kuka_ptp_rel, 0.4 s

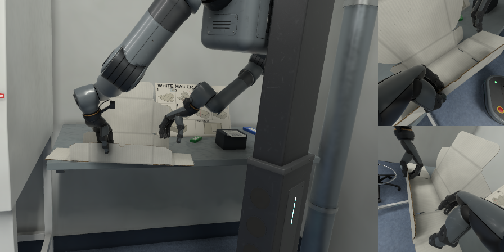R joints 30 44 -96 111 -16 -62 111, 362 -20 902, -1 15 -99, 100 7 0, 63, tips 17 7 124, 27 87 125, 6 85 125, -16 87 121. L joints 16 32 -34 80 58 -62 -25, 484 192 852, -34 4 -94, -61 75 25, 0, tips 17 -41 121, 24 -57 124, 6 -57 123, -13 -55 121. Torso joints 871. Base. Camera -470 831 1224, 64 -74 -22, -74 -67 8

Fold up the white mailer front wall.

R: PTP_REL {A1 -9.10, A2 6.17, A3 1.74, A4 2.05, A5 -10.32, A6 -3.98, A7 13.08}
R: GRIP(50.4)
R: SET_thumb({thumb_x 0.0, thumb_y 4.4, thumb_z 0.0})
R: SET_index({index_x 0.5, index_y -4.5, index_z 0.0})
R: SET_middle({middle_x 0.0, middle_y -3.4, middle_z 0.2})
R: SET_ring({ring_x 0.4, ring_y -4.7, ring_z 0.0})
L: PTP_REL {A1 1.04, A2 -0.10, A3 0.09, A4 -0.90, A5 0.96, A6 -0.66, A7 -0.96}
L: SET_thumb({thumb_x 0.1, thumb_y -1.7, thumb_z -0.7})
L: SET_index({index_x -0.1, index_y 1.6, index_z -1.4})
L: SET_ring({ring_x 0.1, ring_y -1.7, ring_z 0.5})
